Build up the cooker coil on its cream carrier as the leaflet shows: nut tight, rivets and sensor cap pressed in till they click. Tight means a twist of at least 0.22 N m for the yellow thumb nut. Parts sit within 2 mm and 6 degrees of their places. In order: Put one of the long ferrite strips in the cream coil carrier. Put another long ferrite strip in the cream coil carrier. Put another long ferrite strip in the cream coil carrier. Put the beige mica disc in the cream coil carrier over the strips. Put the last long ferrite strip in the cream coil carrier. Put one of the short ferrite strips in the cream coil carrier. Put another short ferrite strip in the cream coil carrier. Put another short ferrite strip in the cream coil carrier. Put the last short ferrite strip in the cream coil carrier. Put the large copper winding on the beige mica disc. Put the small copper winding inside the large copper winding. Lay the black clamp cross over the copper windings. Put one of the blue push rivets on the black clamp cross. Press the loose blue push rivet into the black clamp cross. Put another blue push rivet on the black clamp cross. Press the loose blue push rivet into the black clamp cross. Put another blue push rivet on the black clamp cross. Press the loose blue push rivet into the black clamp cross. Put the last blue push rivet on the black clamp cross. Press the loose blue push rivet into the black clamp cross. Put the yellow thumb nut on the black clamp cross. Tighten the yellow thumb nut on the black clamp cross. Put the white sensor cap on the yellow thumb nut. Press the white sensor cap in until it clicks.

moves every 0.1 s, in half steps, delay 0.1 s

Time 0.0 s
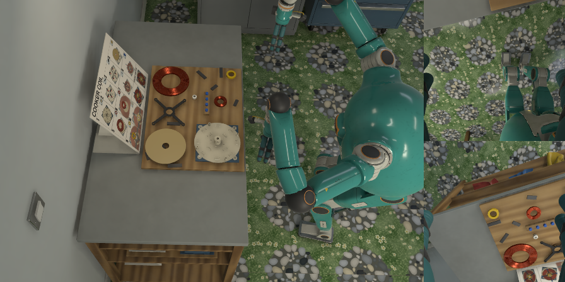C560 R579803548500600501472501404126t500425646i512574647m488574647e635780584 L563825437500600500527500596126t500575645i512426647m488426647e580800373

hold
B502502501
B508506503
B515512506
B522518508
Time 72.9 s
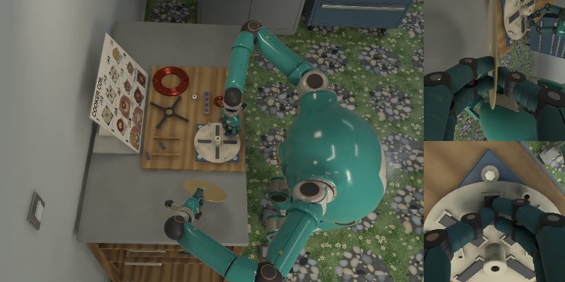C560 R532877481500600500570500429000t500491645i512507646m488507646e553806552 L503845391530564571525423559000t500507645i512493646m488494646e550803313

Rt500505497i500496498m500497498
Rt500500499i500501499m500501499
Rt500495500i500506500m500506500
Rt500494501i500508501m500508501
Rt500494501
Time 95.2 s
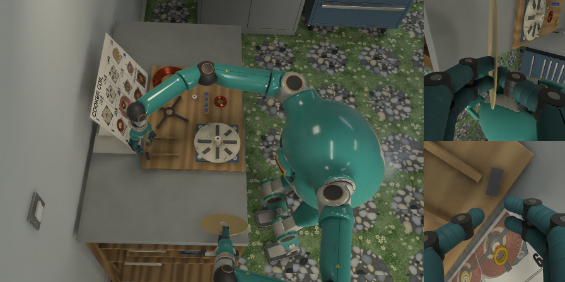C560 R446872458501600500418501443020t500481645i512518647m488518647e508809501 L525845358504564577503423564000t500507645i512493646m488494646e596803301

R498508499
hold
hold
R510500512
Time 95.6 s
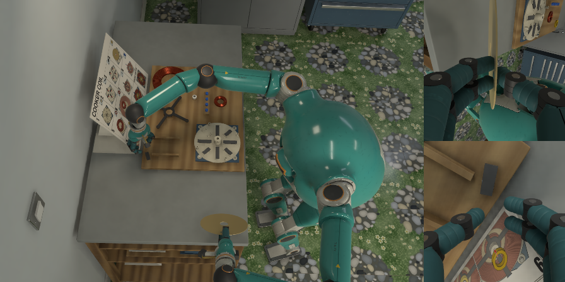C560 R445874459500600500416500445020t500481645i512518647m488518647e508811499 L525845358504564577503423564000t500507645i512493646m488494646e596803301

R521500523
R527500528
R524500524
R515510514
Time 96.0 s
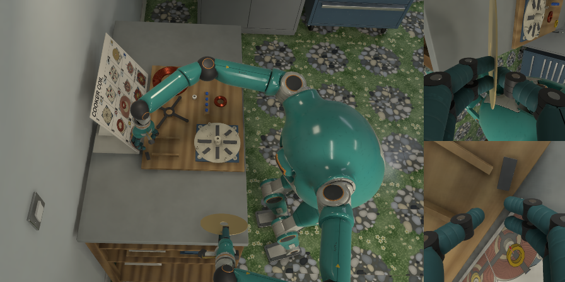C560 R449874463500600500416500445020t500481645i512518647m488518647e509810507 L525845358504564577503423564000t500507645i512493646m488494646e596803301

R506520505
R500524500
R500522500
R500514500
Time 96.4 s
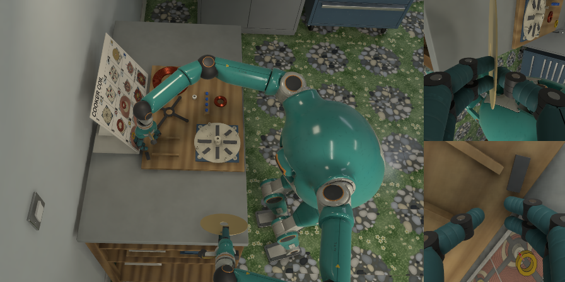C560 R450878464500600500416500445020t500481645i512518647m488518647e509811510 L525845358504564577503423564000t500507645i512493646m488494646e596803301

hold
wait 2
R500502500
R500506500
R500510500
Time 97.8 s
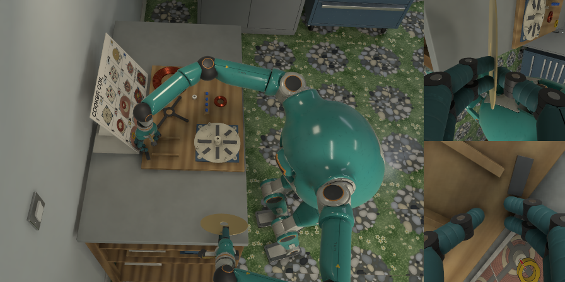C560 R450881464500600500416500445020t500481645i512518646m488518646e509813510 L525845358504564577503423564000t500507645i512493646m488494646e596803301

R506500486
R507500481
R507500481
R507500481
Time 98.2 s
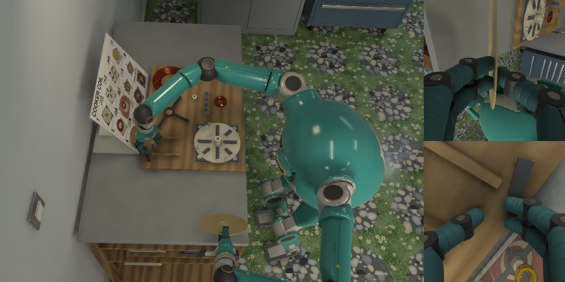C560 R451881461500600500416500445020t500481645i512518646m488518646e509813509 L525845358504564577503423564000t500507645i512493646m488494646e596803301

R506500484
R504498491
R500494500
R499484502
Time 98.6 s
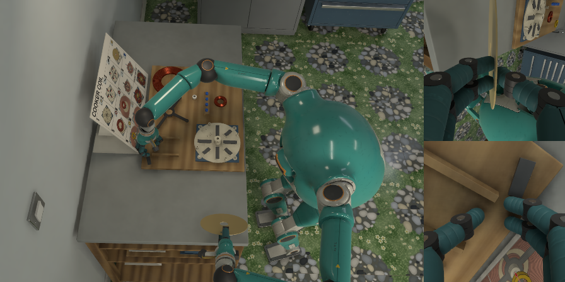C560 R452880459500600500416500445020t500481645i512518646m488518646e509813508 L525845358504564577503423564000t500507645i512493646m488494646e596803301

R499478502
R499484502
hold
hold
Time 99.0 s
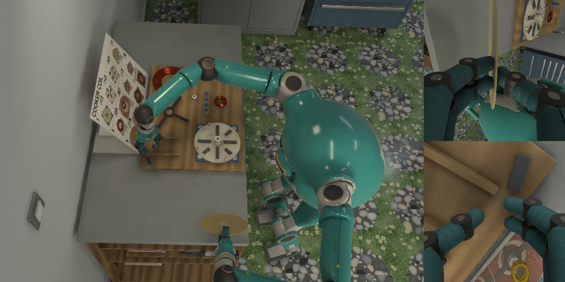C560 R452877459500600500416500445020t500481645i512518646m488518646e509811508 L525845358504564577503423564000t500507645i512493646m488494646e596803301

hold
R500488500
R501478496501502502500
R497478470501516502500 Li500508497m500507498
R496488443500534500500
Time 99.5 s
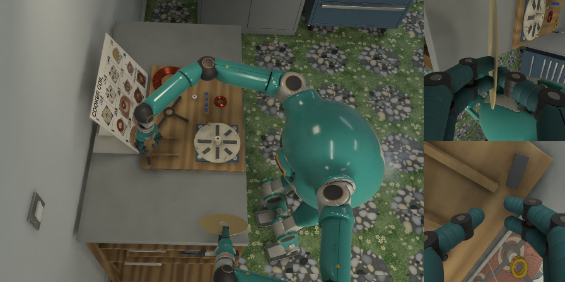C560 R452874459499600500416500446020t500481645i512518646m488518646e509810508 L525845358504564577503423564000t500507645i512493646m488494646e596803301

R496504445499542498500
R497516461499542498500e497506461
R499514482500526500500
hold
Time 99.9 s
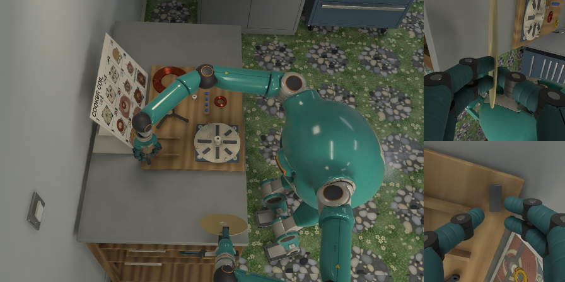C560 R451875448500600500404500472020t500481645i512518646m488518646e507811498 L525845358504564577503423564000t500507645i512493646m488494647e596803300

R500500500500502500500
hold
R500500500
R500500500
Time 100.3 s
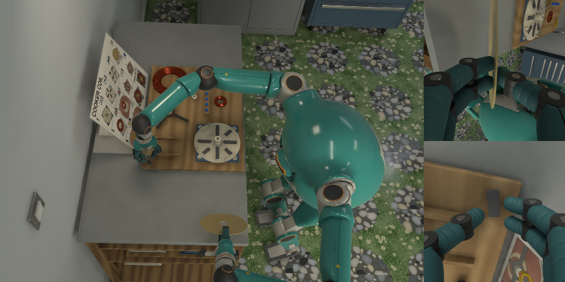C560 R451875448500600500403500476020t500481645i512518646m488518646e507811497 L525845358504564577503423564000t500507645i512493646m488494647e596803301

R500508500498498501500
R502518499498496501500
R502526499
R500526500
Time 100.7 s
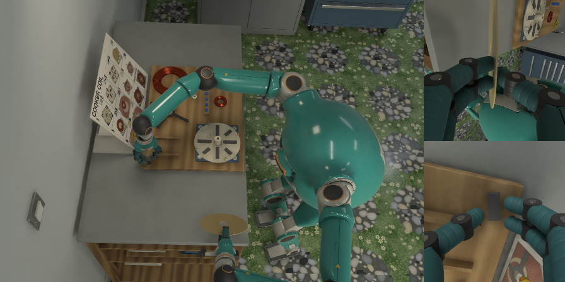C560 R451878447500600499403500474020t500481645i512518646m488518646e507812497 L525845358504564577503423564000t500507645i512493646m488494647e596803301

R500516500
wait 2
R500502500
R500506500
hold
R500500500
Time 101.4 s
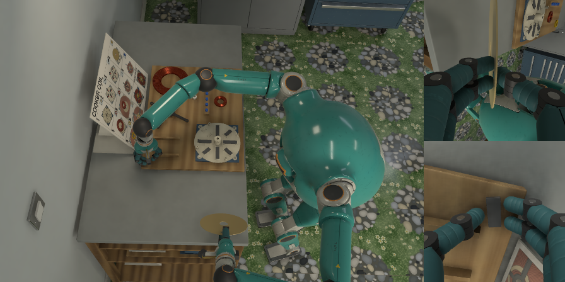C560 R451881447500600500403500474020t500481645i512518646m488518646e507814497 L525845358504564577503423564000t500507645i512493646m488494647e596803301

Rt500500501
hold
Rm500501501
hold
hold
Rt500506500i500495500m500494500
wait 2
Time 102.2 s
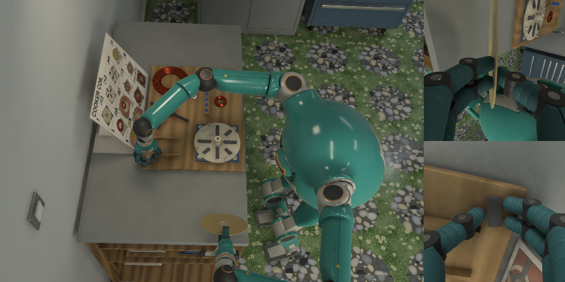C560 R451880447500600499403500474016t500483646i512516647m488517647e507814497 L525845358504564577503423564000t500507645i512493646m488494647e596803301

Rt500506499i500495500m500493499 Lm500508497
Rt500506499i500495500m500493499
Rt500501500i500499500
Rt500503499i500498499m500497499
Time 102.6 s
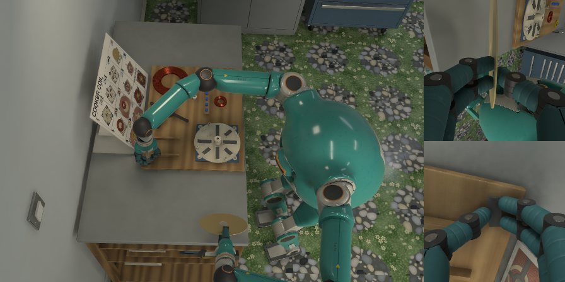C560 R451880447500600499403500474007t500488646i512512647m488513647e507814497 L525845358504564577503423564000t500507645i512493646m488494647e596803301

Rt500505498i500496498m500495498
Rt500506497m500496498
Rt500507497i500495498m500495498
Rt500506498m500495498
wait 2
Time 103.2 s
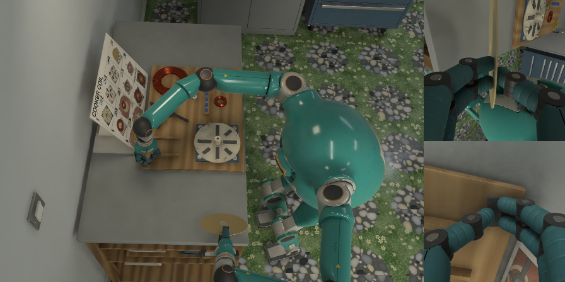C560 R451880447500600499403500474001t500493644i512510646m488511646e507814497 L525845358504564577503423564000t500507645i512493646m488494647e596803301

Rm500496499
Rt500503499
R501502502i500496499m500495498
R501500502t500504498
R500494500i500495499m500495498
R500486500
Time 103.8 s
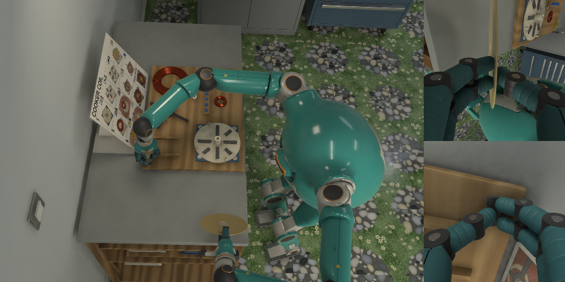C560 R451880448500600500403500474000t500493644i512509646m488509646e507814497 L525845358504564577503423564000t500507645i512493646m488494647e596803300

R500478500
R500474500t500505498i500496498
R510470507500496500500
R538466522500486500500
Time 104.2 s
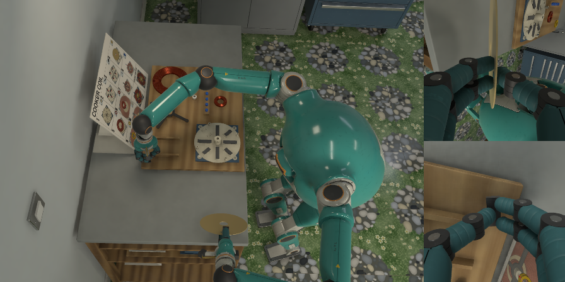C560 R452875448500600499403500474000t500493644i512509646m488509645e507812498 L525845358504564577503423564000t500507645i512493646m488494647e596803301

R566466539500480500500
R590476553500478500500e526468605
R605488561499478498500e536470608
R612496563501476498500
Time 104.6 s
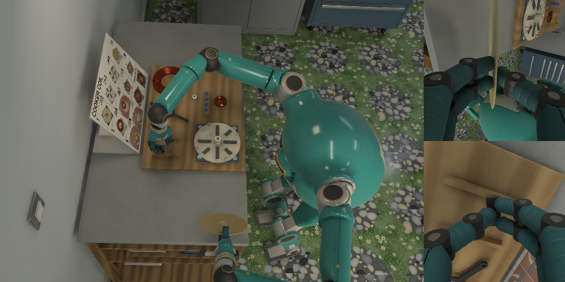C560 R467869457499600500408499460000t500493644i512509646m488509645e511806515 L525845358504564577503423564000t500507645i512493646m488494647e596803300

R613500565501476498500
R615502566499476498500
R613504565499476498500 Lt500487493i500507497m500509496
R608508562501476496500e562484576
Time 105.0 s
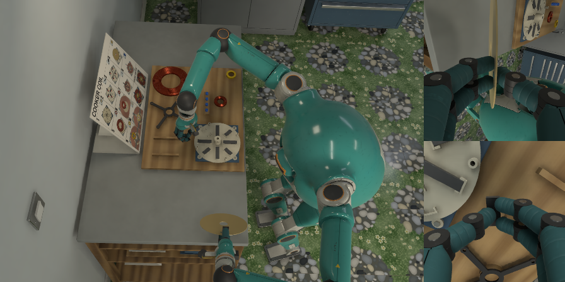C560 R492869471498600500417498444000t500493644i512509646m488509645e522802537 L525845358504564577503423564000t500507645i512493646m488494647e596803301

R593516554501476496500
R560528535499476498500
R532530518499480498500
R512518507
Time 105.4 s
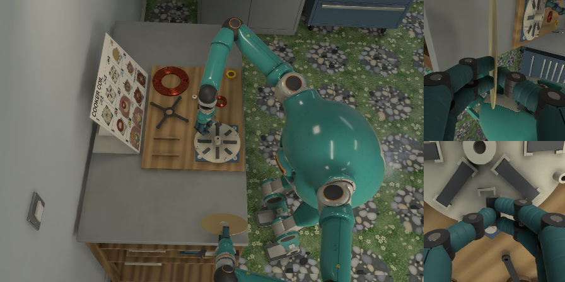C560 R509874481499600500428499430000t500493644i512509646m488509645e533801550 L525845358504564577503423564000t500507645i512493646m488494646e596803301

hold
hold
hold
R498504501
R499508502500502500500
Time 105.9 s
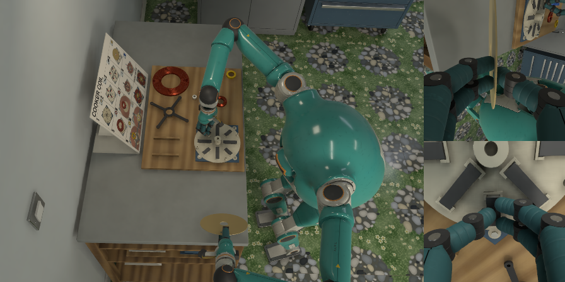C560 R510875481500600500430500428000t500493644i512509646m488509645e534801551 L525845358504564577503423564000t500507645i512493646m488494646e596803301

R499508502500504500500
R498506501
R500506500
R500508500
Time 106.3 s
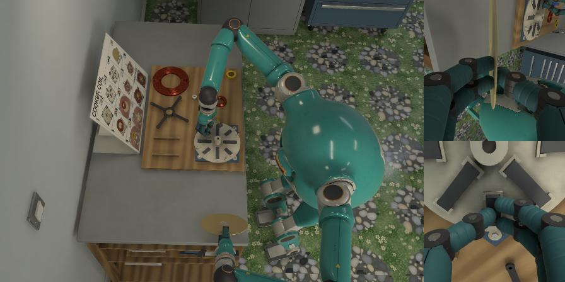C560 R509877481500600500429500430000t500493644i512509646m488509645e534802551 L525845358504564577503423564000t500507645i512493646m488494646e596803301

R500500500
hold
hold
hold
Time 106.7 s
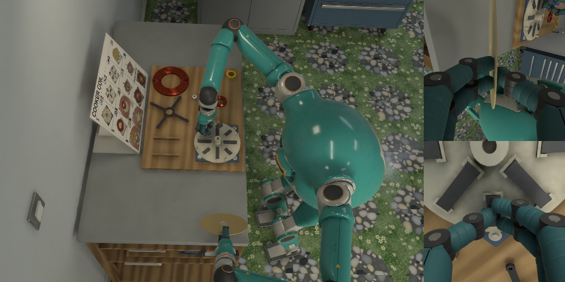C560 R509877482500600500429500430000t500493644i512505644m488509646e534802551 L525845358504564577503423564000t500507645i512493646m488494646e596803301

hold
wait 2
R500500500500504500500
R500500500500508500500
R500504500
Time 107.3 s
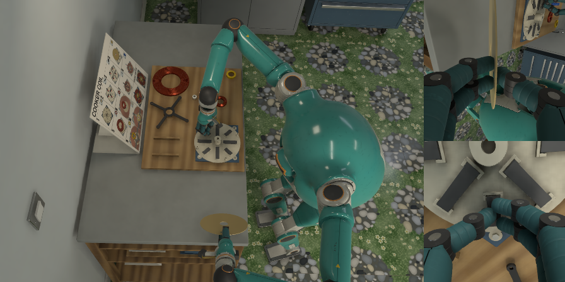C560 R509877482500600500427500431000t500493644i512505644m488509646e534802551 L525845358504564577503423564000t500507645i512493646m488494646e596803301

R500506500
R500500500
hold
hold
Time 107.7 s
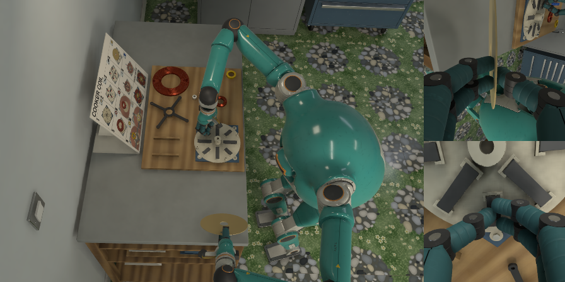C560 R509877482500600500427500432000t500493644i512505644m488509646e534802551 L525845358504564577503423564000t500507645i512493646m488494646e596803301

hold
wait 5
R499504498
R499508498
R500500500
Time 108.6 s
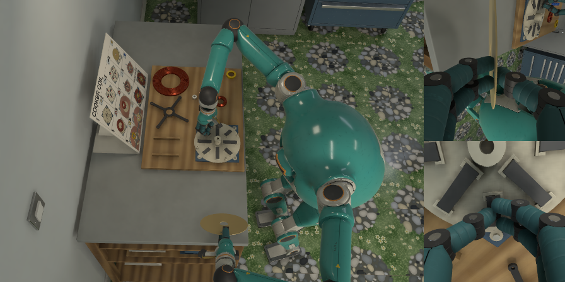C560 R509877481500600500427500432000t500493644i512505644m488509645e534802551 L525845358504564577503423564000t500507645i512493646m488494646e596803301

hold
hold
hold
hold
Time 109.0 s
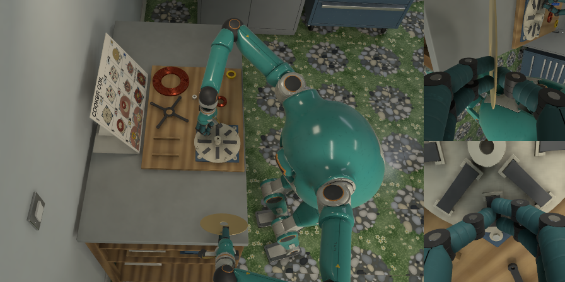C560 R509877482500600500427500432000t500493644i512505644m488509645e534802551 L525845358504564577503423564000t500507645i512493646m488494646e596803301

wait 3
R500500500500502500500
R500504500
R500508500
R500500500
hold
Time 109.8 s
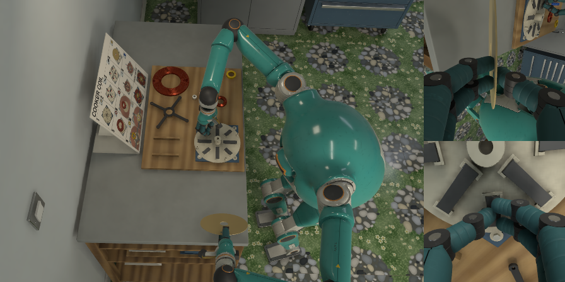C560 R509877481500600500426500433000t500493644i512505644m488509645e534802551 L525845358504564577503423564000t500507645i512493646m488494646e596803301

hold
hold
hold
hold
hold
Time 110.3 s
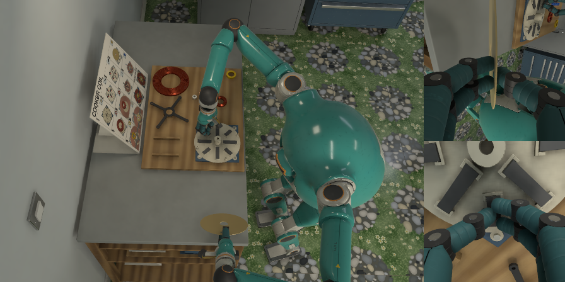C560 R509877482500600500426500433000t500493644i512505644m488509645e534802551 L525845358504564577503423564000t500507645i512493646m488494646e596803301

Rt500503498i500501500m500497499
Rt500497499i500505501m500501500
Rt500492501i500508502m500504501
Rt500491501i500508502m500505501
Rt500493502m500505501
